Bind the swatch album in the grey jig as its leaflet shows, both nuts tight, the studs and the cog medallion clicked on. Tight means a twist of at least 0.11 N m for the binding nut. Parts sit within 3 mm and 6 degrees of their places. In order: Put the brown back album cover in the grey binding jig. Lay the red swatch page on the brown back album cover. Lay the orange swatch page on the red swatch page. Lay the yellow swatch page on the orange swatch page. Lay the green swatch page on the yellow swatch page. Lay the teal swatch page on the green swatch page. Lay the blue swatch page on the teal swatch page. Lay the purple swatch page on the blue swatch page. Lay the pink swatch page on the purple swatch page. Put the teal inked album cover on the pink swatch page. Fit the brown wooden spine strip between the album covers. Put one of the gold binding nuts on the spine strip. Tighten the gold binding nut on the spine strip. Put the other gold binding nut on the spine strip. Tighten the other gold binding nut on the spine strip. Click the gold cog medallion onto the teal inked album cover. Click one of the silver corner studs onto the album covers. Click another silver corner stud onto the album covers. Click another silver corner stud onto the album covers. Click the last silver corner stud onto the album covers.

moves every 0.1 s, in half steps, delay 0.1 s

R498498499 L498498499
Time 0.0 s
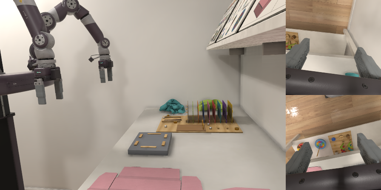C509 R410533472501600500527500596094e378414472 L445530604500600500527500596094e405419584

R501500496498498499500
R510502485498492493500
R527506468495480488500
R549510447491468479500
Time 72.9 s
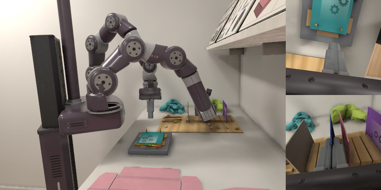C509 R578567540521518596598499479006e530499476 L507565498495597475402500520000e473454535

R495456481
R487460447
R478480411
R476490386
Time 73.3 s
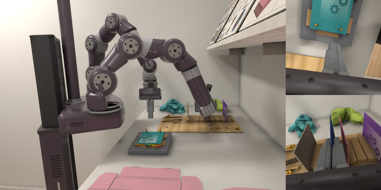C509 R577560532522518596598499478006e529492473 L507565498495597475402500520000e473454535

R474492379
R471494376502498501500
R467496378502498507500
R452498389504500527500
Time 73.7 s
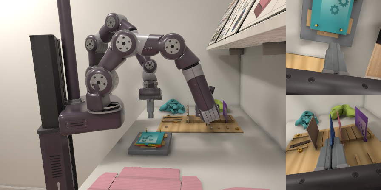C509 R570560503521518596598501478006e527489452 L507565498495597475402500520000e472454535

R438502403507502548500
R426506420511502564500
R422508432512502576500
R421508439513502581500
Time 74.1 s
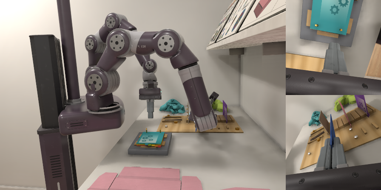C509 R558561486517519597590536477006e523487441 L507565498495597475402500520000e472454535

R420508440513502581500
R421506442513502578500
R420506440513502581500
R420506440513502581500
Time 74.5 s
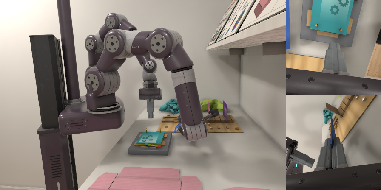C509 R540563471509517598547586481006e517488425 L507565498495597475402500520000e473454535

R418508445514502577500
R410510461511502564500
R402512480507500548500
R411510501504498527500
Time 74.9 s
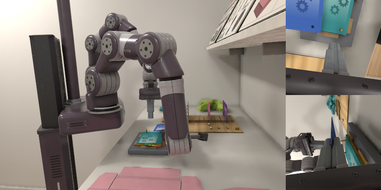C509 R524565462506513599505599487006e512491416 L507565498495597475402500520000e473454535

R432508513
R454508514
R471506510
R482506506
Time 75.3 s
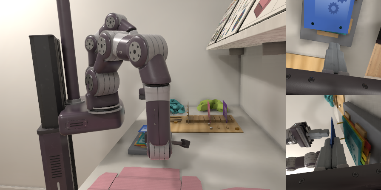C509 R511568463504512599498599488006e505493410 L507564498495597475402500520000e473454535

R492506504
hold
R497500503
hold
hold
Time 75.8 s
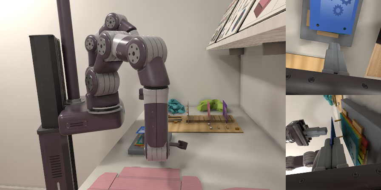C509 R510569464504512599498599488006e504494410 L507565498495597475402500520000e473454535

R499498502500504500500
R500500500500508500500
hold
R500498503498504499500
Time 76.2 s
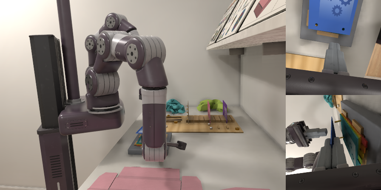C509 R510569464507512599497599488006e503494409 L507564498495597475402500520000e473454535

hold
R499498502500502500500
hold
hold
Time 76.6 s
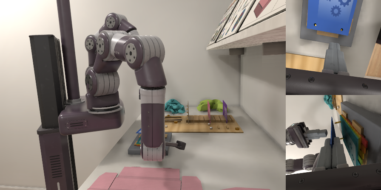C509 R510569464509512599498599488006e503494409 L507564498495597475402500520000e473454535

R497504503
R499508504
R500510503
R499510502
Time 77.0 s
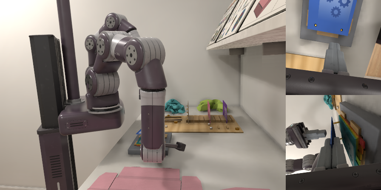C509 R510570464509512599498599488006e503495409 L507564498495597475402500520000e473454535

hold
hold
hold
R499502502493500502500
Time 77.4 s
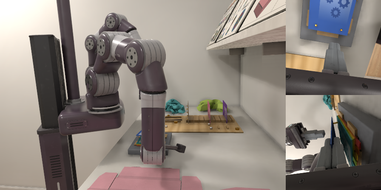C509 R510571464509512599498599488006e503496409 L507564498495597475402500520000e473454535

R500506503486500504500
R499506504487500503500
R497502503494500500514
R499500502497500500506
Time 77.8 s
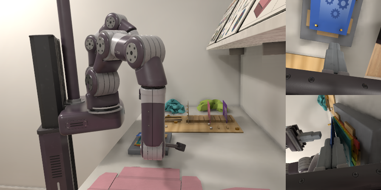C509 R510573464508520598496598481020e503493410 L507564498495597475402500520000e473454535

hold
hold
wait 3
R492494475
R490486450
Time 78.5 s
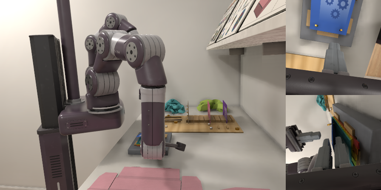C509 R510573464508520598496598480012e502493409 L507565498495597475402500520000e473454535

R502478442
R524472450500498497500
R559468476499498489500
R590470511498498477500
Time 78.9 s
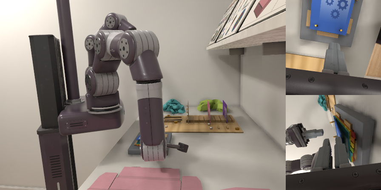C509 R513568452509521597497598479012e501489408 L507564498495597475402500520000e473454535

R605478543495496462500
R605486565493494450500
R606492573494494445500
R606494576494496442505
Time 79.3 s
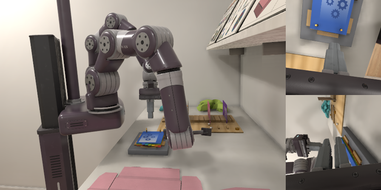C509 R532564460509522597522595477012e511487418 L507565498495597475402500520000e472454535

R606494576494496442500
R606492576492496444500
R607492574492496444500
R607492574494496442500
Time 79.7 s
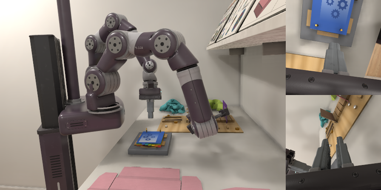C509 R558563478513522597563574475017e525489436 L507565498495597475402500520000e472454535

R604492575494496442500
R606492576492496444500
R605494577492496444500
R601496579494496445500
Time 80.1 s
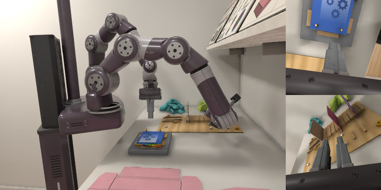C509 R579561492516521597586546476017e531494445 L507565498495597475402500520000e472454535

R586502588493498450500
R569508592495498456500
R546512588496500465500
R525514573496502476500
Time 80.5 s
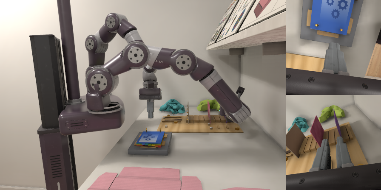C509 R598562510518519597597511479017e537504457 L507565498495597475402500520000e472454535

R512508544499502486500
hold
hold
R496500502
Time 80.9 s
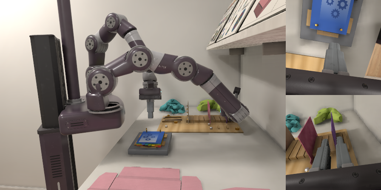C509 R602563520520517596598500479017e538509463 L507565498495597475402500520000e472454535

R498500506498500499500
R504504529
R510508553
R512512567
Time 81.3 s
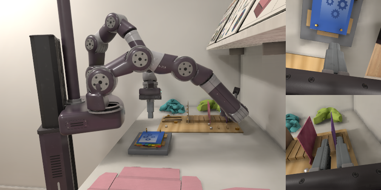C509 R602564522521518596598499479017e538509464 L507565498495597475402500520000e472454535

R511510564
R507506542
R503500518
hold
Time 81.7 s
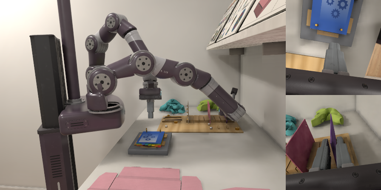C509 R605567534520518596598499480017e538515472 L507565498495597475402500520000e472454535

hold
R497498500498500499483
hold
R499498502
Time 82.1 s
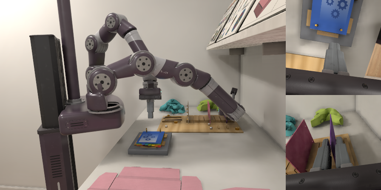C509 R605566535521518596598499479006e538515472 L507565498495597475402500520000e472454535

hold
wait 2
R497476495500500500500
R494456479
R485462443
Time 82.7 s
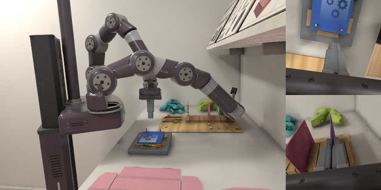C509 R605564534521518596598499479006e538510471 L507565498495597475402500520000e472454535

R478478405
R474490382
R472492375e498478425 Le499500502
R468494374502500504500
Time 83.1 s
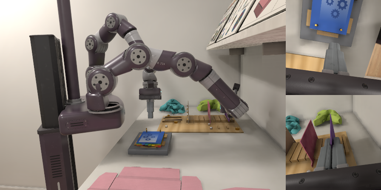C509 R600560513521518596598499478006e536503457 L507565498495597475402500520000e472454535

R459496377502500510500
R435498394505500528500
R407502414509500549500
R386504433512502567500
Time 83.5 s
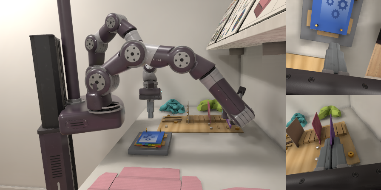C509 R592560491521519596597508477006e534500445 L507565498495597475402500520000e472454535

R379506445512502576500
R375506450513502578500
R372508450513502581500
R372506450513500581500
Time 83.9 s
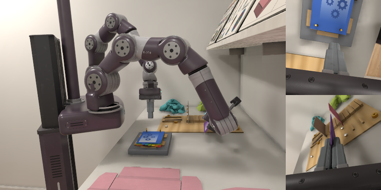C509 R568562477515519597579557477006e526492435 L507565498495597475402500520000e472454535

R375506450514500580500
R375506450514502580500
R374506454514502577500
R377508470510500563500
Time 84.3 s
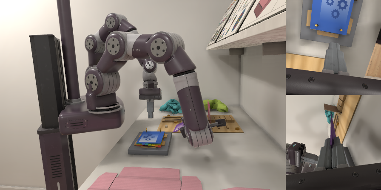C509 R541564466508516598532593483006e518491422 L507565498495597475402500520000e472454535

R385510487507498545500
R404508506504498524500
R426508514
R449508514
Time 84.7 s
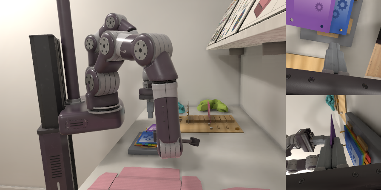C509 R518566462505512599498599488006e507492412 L507564498495597475402500520000e472454535

R468508510
R482506506
R492506504
R495504503
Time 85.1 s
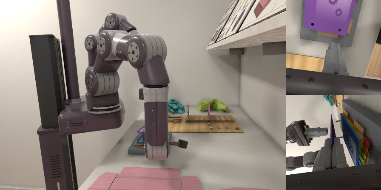C509 R510568464504512599498599488006e504493410 L507564498495597475402500520000e472454535

hold
hold
hold
R499498502500498500500
R499498502502496501500
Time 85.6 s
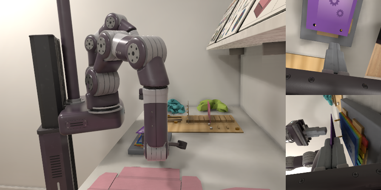C509 R510569464504512599498599488006e504494410 L507564498495597475402500520000e472454535

hold
hold
hold
R499506502
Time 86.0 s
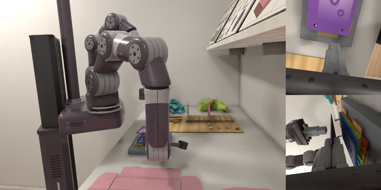C509 R510569464502512599498599488006e505494410 L507564498495597475402500520000e472454535

R499510502
R499512502
R499510502
hold
